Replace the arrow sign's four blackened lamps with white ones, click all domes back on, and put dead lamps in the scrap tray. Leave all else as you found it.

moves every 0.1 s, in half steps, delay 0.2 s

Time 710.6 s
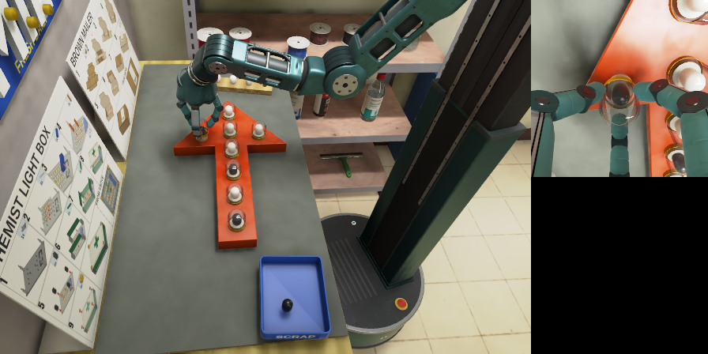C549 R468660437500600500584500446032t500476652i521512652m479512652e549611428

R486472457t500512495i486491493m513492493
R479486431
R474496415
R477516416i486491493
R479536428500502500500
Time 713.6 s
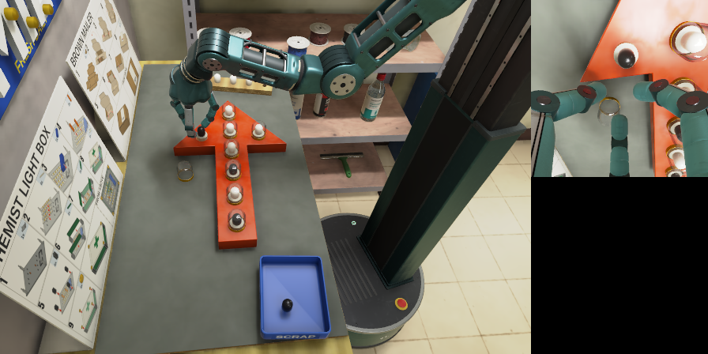C549 R466654431500600500584500446032t500476652i521512652m478513652e546609424

R504506514500500500500t500503499i496497498m504498499
Rt500508497i490494495m510494496
Rt500498501i502501501m500500501
hold
hold
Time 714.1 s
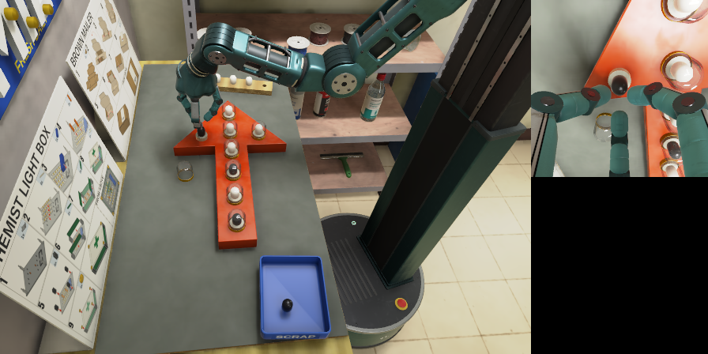C549 R468655438500600500584500446016t500483650i513508649m485508649e548611428

R499508498
R499518498
R502530499
R502538499t500503500i498499500m502499500
R500534500t500505500i496498500m504498500
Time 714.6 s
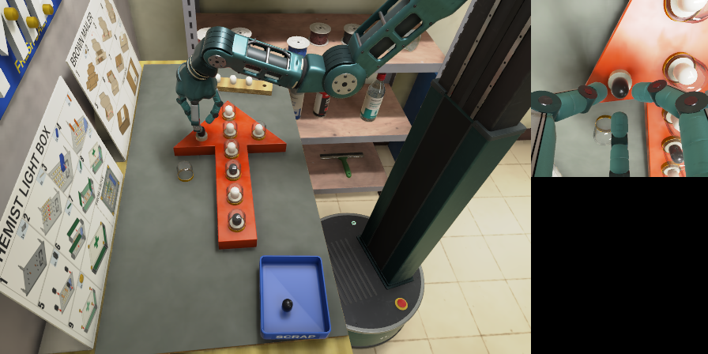C549 R468658437500600500584500446029t500477653i520512652m481511652e548611428

R500524500t500505500
R500512500t500505500i496498500m504498500
Rt500505500i496498500m504498500
Rt500500499i496498500m504498500
Rt500502499i499499499m501499499
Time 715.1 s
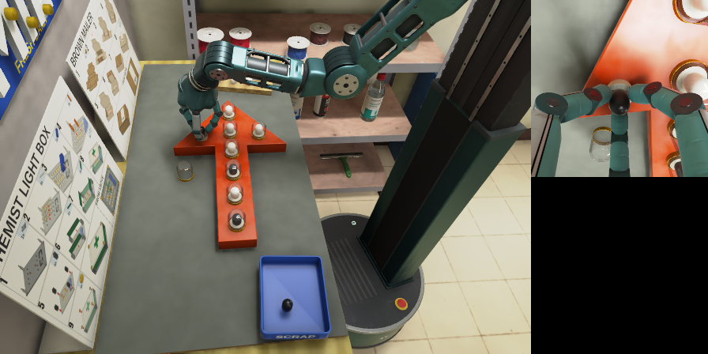C549 R468665437500600500584500446019t500482653i516509652m485509652e549611428

Rt500509496i491495495m509495495
Rt500516493i484491490m516491490
Rt500519491i479488487m521488487
hold
Rt500517491
hold
hold
R502496499
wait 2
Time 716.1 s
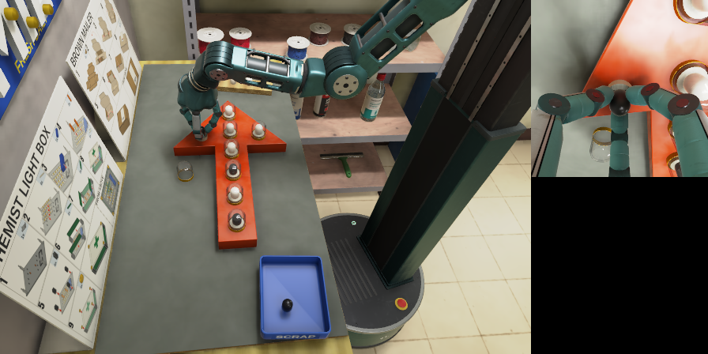C549 R468665437500600500584500446015t500485652i514508652m486508652e549611428

R502492499
R502486499
R502476499
R503468498
R504458495500498500500
R506450487500496500500
